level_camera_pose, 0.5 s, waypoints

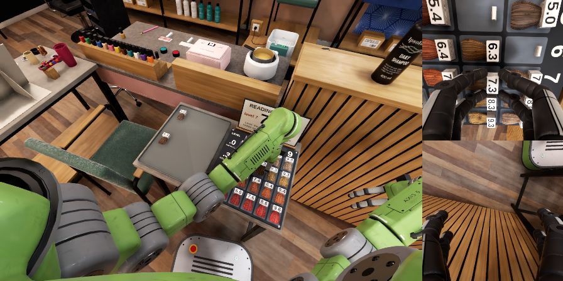R 552 625 158, 0 100 0, -98 0 18, 126, tips 18 -74 147, 18 74 147, -18 74 147, -18 -74 147. L 206 658 329, 0 100 0, 42 0 91, 14, tips 19 15 146, 18 -15 146, -18 -15 146, -18 15 146. Base. Head 10 56. Camera 700, 0 83 55, 100 0 0
R638656289500600500402500518126t500500500i500500500m500500500r500500500 L552664332500600500542500591014t500500500i500500500m500500500r500500500 B500500500 E500500

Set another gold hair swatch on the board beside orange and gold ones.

L551668332500600499542501591012i500501500m500502499r500498499
